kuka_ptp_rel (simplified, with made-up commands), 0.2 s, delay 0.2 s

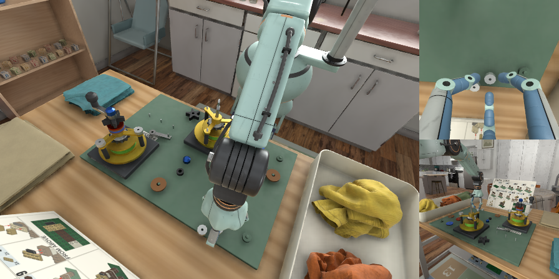R joints -9 62 54 -2 56 -55, 642 106 50, 1 0 -100, 43 90 0, 39, tips 0 -27 146, 24 13 147, -24 14 147. Torso joints 281. Base. Camera 821 136 553, -60 -27 -75, -49 87 8

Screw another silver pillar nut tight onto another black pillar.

PTP_REL {A1 -0.02, A2 0.62, A3 -0.44, A4 -0.01, A5 -0.17, A6 0.03}
GRIP(26.8)
SET_thumb({thumb_x 0.0, thumb_y 1.7, thumb_z 0.0})
SET_index({index_x -1.4, index_y -0.8, index_z 0.1})
SET_middle({middle_x 1.9, middle_y -1.0, middle_z 0.1})
